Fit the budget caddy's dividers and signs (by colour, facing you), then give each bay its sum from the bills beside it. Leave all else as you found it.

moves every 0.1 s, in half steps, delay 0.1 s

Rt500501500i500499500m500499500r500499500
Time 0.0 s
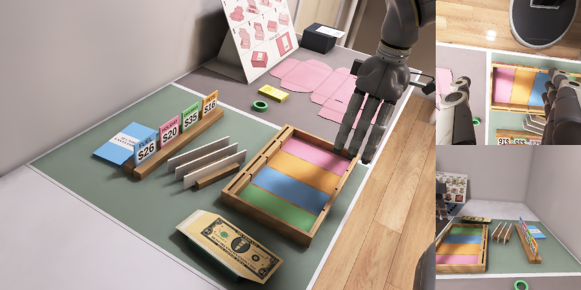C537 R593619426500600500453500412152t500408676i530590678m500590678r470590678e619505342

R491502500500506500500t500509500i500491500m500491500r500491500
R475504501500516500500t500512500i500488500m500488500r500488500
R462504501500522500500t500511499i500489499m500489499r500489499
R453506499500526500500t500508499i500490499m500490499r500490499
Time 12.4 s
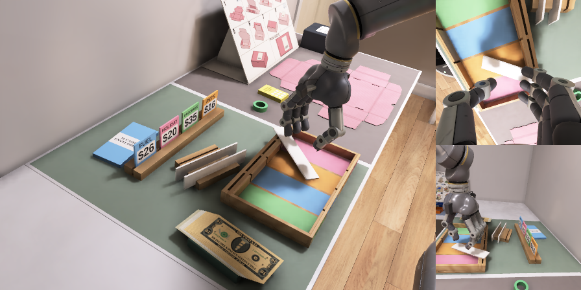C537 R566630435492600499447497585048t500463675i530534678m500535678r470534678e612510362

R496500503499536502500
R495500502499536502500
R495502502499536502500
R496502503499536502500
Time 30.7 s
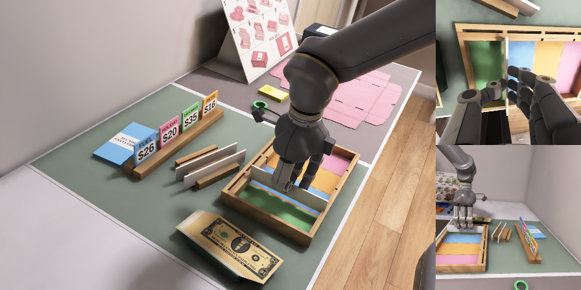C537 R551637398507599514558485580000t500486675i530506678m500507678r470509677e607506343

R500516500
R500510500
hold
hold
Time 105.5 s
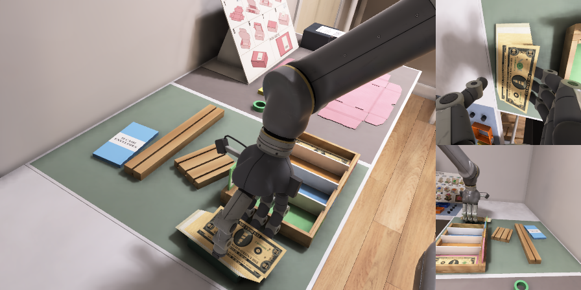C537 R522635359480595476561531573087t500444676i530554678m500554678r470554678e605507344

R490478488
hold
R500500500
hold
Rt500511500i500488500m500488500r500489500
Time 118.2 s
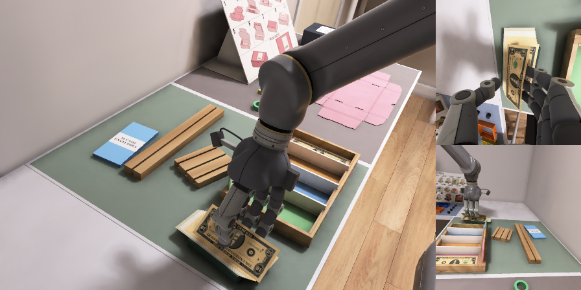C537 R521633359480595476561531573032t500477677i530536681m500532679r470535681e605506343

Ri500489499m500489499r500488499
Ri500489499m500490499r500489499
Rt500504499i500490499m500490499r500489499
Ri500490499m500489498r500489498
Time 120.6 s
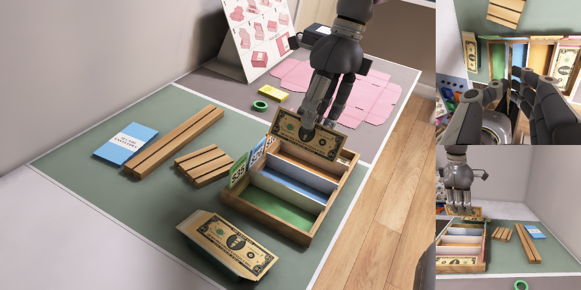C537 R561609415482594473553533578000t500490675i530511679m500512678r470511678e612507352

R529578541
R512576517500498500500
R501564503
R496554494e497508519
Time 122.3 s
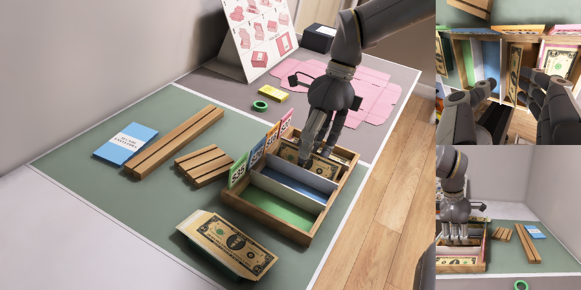C537 R566633421483595472551533579056t500459676i530536678m500538678r470538678e608512365

hold
hold
R497486496
R495464491
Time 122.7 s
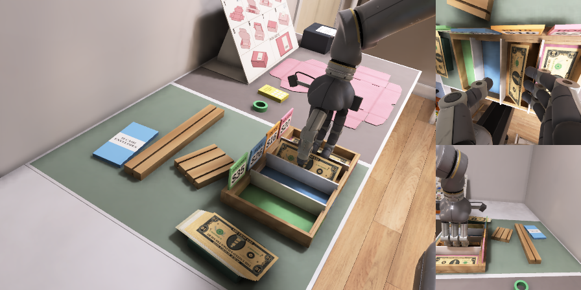C537 R565632421483594472551533579064t500455676i530542678m500543678r470542678e608511364

R477462469
R454478440499502502500
R439496419497504501500
R436504413497506501500
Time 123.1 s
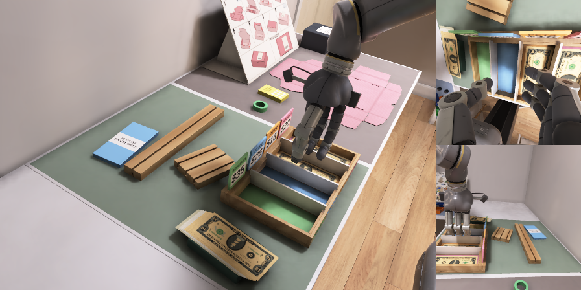C537 R557627409482594472553533578064t500455676i530542678m500543678r470543678e609508355

R436508413496506503500
R438508414496506503500
R436508413
R435508415499504502500
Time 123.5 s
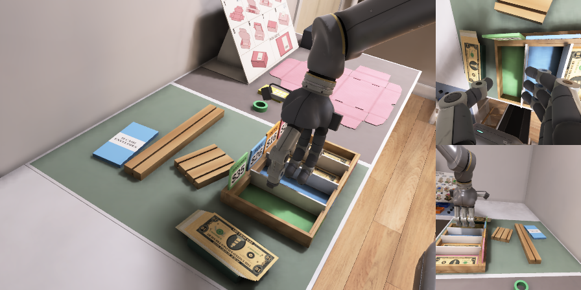C537 R542628390480594471555535576064t500455676i530542678m500543678r470543678e609507348

R436510413498504504500
R438510414496506503500
R438510414496506503500
R437514416496506503500
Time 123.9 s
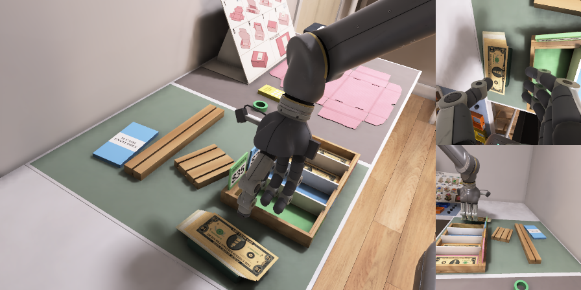C537 R528631370477593471558537573064t500455676i530542678m500543678r470543678e607506344

R445518426
R457520443498502504500
R473516464
hold
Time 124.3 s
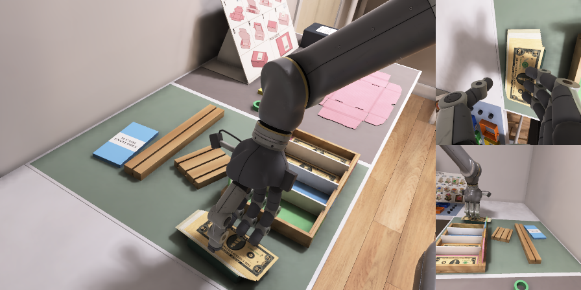C537 R518635357476592470559539571064t500455676i530542678m500543678r470543678e602507344

R498500499
hold
hold
R500504500
R499510497
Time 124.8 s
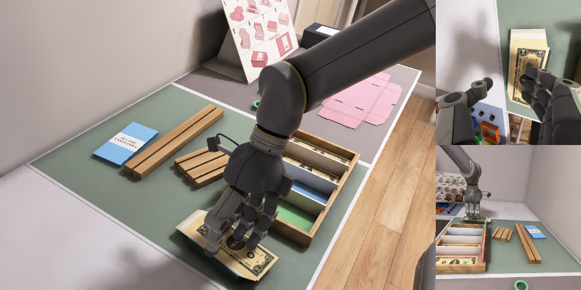C537 R518635357475592470559539571064t500455676i530542678m500543678r470543678e602507345

R499510497
R500506500
R504502506
R508500511
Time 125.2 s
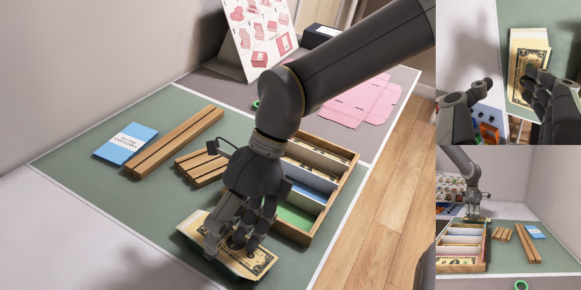C537 R518637357475592470559539571064t500455676i530542678m500543678r470542678e601508345

R512500512
R514500513
R512496512
R507490508
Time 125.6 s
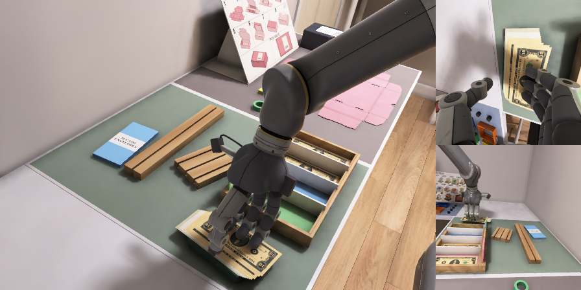C537 R520637359475592470559539571064t500455676i530542678m500543678r470542678e603507345

R501490503
R499496502
hold
hold
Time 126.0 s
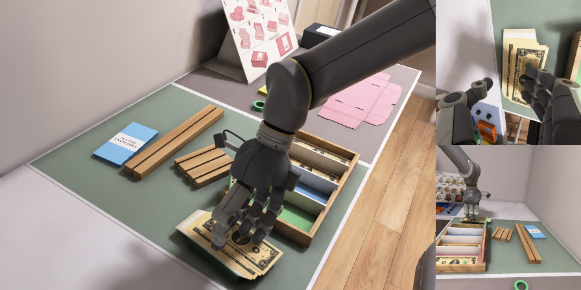C537 R520635360475592470559539571064t500455676i530542678m500543678r470542678e603507345

hold
R496500494
R494500490
R496504494
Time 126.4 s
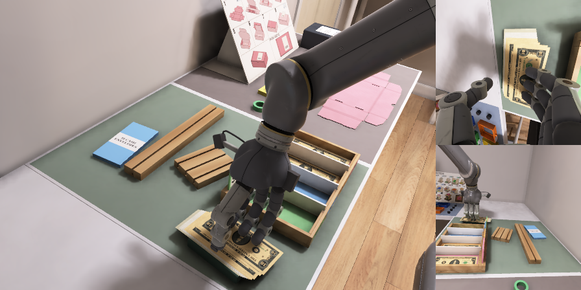C537 R520635359475592470559539571064t500455676i530542678m500543678r470542678e603507345

R498508499
R501508503500502500500
hold
R503500504
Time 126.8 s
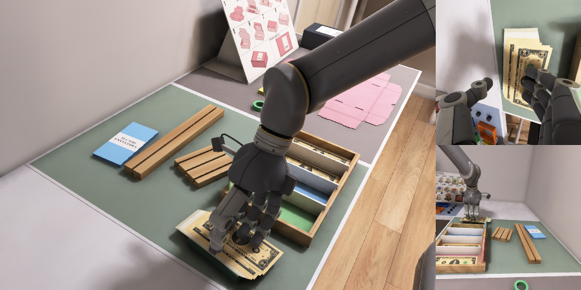C537 R520637359475592470559539570064t500455676i530542678m500543678r470542678e602507345

R505498504
R505494504
R503490504
R501492503
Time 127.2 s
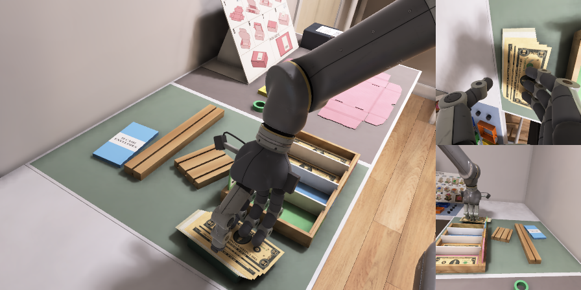C537 R521635360475592470559539570064t500455676i530542678m500543678r470542678e603507345

hold
hold
R506496505504500497500t500496500i500504500m500504500r500504500
R512492512507500495500t500488500i500512500m500512500r500512500
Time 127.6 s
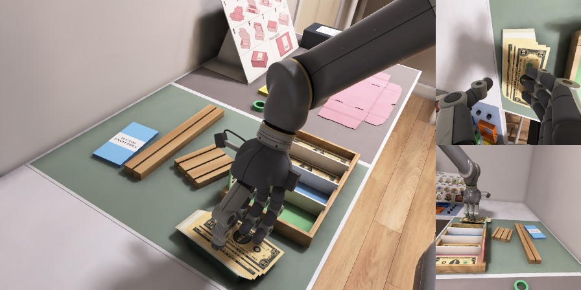C537 R521635361476593471560538571065t500455676i530543678m500543678r470543678e604507344

R514496516507500495500
R513508515505500494500
R513520515504500495500
R512528512504498497500
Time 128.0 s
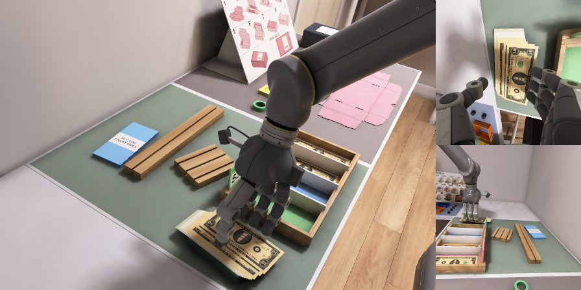C537 R524636364479595475561532572086t500444676i530554678m500554678r470554678e604507344

R507532508
R499530502501500498500
R493518492
R489506486i500503500
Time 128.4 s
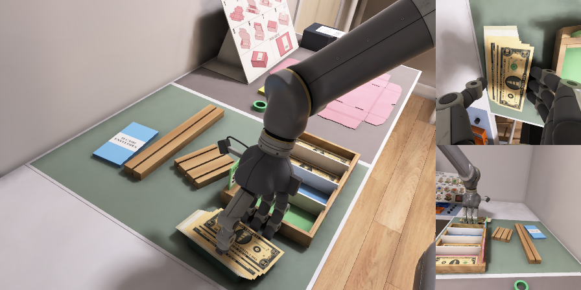C537 R524642364481595476561531573087t500444676i530553678m500554678r470554678e600508347

R492488489
R495476496i500501500
R495474496
R493478492
